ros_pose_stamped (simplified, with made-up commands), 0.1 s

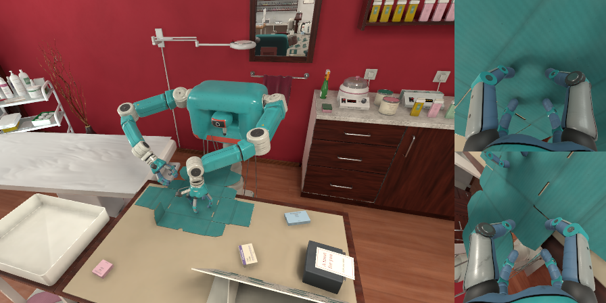R 426 -181 34, 5 71 -70, -6 -70 -72, 61, tips 0 -40 123, 39 0 123, 0 35 122, -39 0 123. L 534 31 23, 0 0 -100, 6 -100 0, 66, tips 0 39 123, 41 0 123, 0 -40 123, -40 0 123. Base. Camera 1202 424 817, -78 -29 -56, -32 94 -4
right_pose: {position: {x: 0.4257, y: -0.1809, z: 0.0338}, orientation: {x: -0.921, y: 0.039, z: -0.011, w: 0.388}}
right_gripper: {position: 0.0612}
right_thumb: {thumb_x: 0.0000, thumb_y: -0.0399, thumb_z: 0.1230}
right_index: {index_x: 0.0394, index_y: 0.0000, index_z: 0.1231}
right_middle: {middle_x: 0.0000, middle_y: 0.0347, middle_z: 0.1219}
right_ring: {ring_x: -0.0394, ring_y: 0.0000, ring_z: 0.1231}
left_pose: {position: {x: 0.5344, y: 0.0310, z: 0.0234}, orientation: {x: -0.999, y: -0.032, z: -0.001, w: 0.000}}
left_gripper: {position: 0.0659}
left_thumb: {thumb_x: 0.0000, thumb_y: 0.0394, thumb_z: 0.1228}
left_index: {index_x: 0.0407, index_y: 0.0000, index_z: 0.1232}
left_middle: {middle_x: 0.0000, middle_y: -0.0399, middle_z: 0.1231}
left_ring: {ring_x: -0.0399, ring_y: 0.0000, ring_z: 0.1232}
base: {forward: 0.0000, left: 0.0000, turn_left: 0.000}

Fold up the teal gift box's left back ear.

right_pose: {position: {x: 0.4256, y: -0.1803, z: 0.0306}, orientation: {x: -0.921, y: 0.040, z: -0.008, w: 0.388}}
right_gripper: {position: 0.0669}
right_thumb: {thumb_x: 0.0000, thumb_y: -0.0400, thumb_z: 0.1230}
right_index: {index_x: 0.0393, index_y: 0.0000, index_z: 0.1231}
right_middle: {middle_x: 0.0000, middle_y: 0.0402, middle_z: 0.1230}
right_ring: {ring_x: -0.0393, ring_y: 0.0000, ring_z: 0.1231}
left_pose: {position: {x: 0.5341, y: 0.0312, z: 0.0176}, orientation: {x: -0.999, y: -0.032, z: -0.001, w: 0.001}}
left_gripper: {position: 0.0663}
left_thumb: {thumb_x: 0.0000, thumb_y: 0.0396, thumb_z: 0.1228}
left_index: {index_x: 0.0381, index_y: 0.0000, index_z: 0.1232}
left_middle: {middle_x: 0.0000, middle_y: -0.0396, middle_z: 0.1233}
left_ring: {ring_x: -0.0407, ring_y: 0.0000, ring_z: 0.1244}
